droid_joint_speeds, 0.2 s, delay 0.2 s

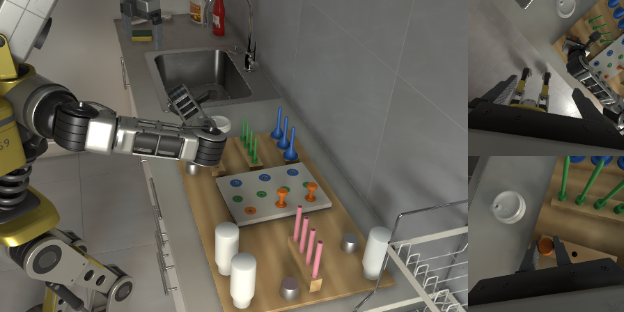R joints 69 41 -83 102 -136 75 72, 535 -169 65, 51 -5 -86, -10 -100 0, 29. L joints 134 0 -102 66 -46 98 -115, 401 -50 396, 0 0 -100, 0 -100 0, 110. Torso joints 384. Base. Camera -454 -1072 949, 63 51 -58, 64 -77 2

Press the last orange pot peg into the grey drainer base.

[0.11, 0.33, 0.13, 0.33, 0.19, 0.14, -0.08, 1.00, 0.00, -0.01, 0.00, -0.01, 0.00, 0.00, 0.00, 0.00, 0.000, 0.000, 0.000, 0.00]
